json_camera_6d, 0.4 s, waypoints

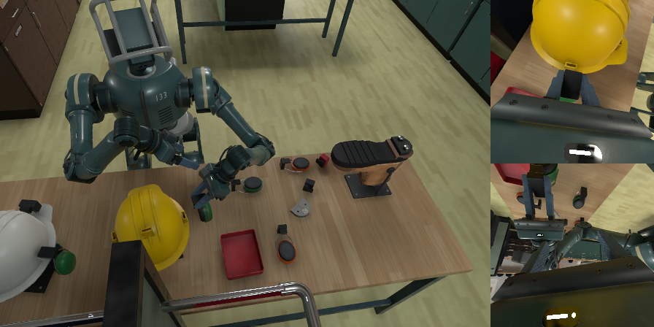R -176 -21 936, 58 28 77, -57 -54 62, 92. L -155 117 993, -65 64 40, -37 -73 57, 31. Base. Camera 1087, 4 -61 -79
{"right": {"position": [-0.176, -0.021, 0.936], "rotation": [-0.587, 0.795, 0.154, -0.566, -0.539, 0.624], "gripper": 0.092}, "left": {"position": [-0.155, 0.117, 0.993], "rotation": [-0.662, -0.224, -0.715, -0.370, -0.733, 0.571], "gripper": 0.031}, "base": [0.000, 0.000, 0.000]}

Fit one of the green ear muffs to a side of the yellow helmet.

{"right": {"position": [-0.176, -0.021, 0.936], "rotation": [-0.586, 0.796, 0.153, -0.567, -0.537, 0.625], "gripper": 0.092}, "left": {"position": [-0.157, 0.133, 0.998], "rotation": [-0.684, -0.199, -0.702, -0.359, -0.745, 0.562], "gripper": 0.000}, "base": [0.000, 0.000, 0.000]}
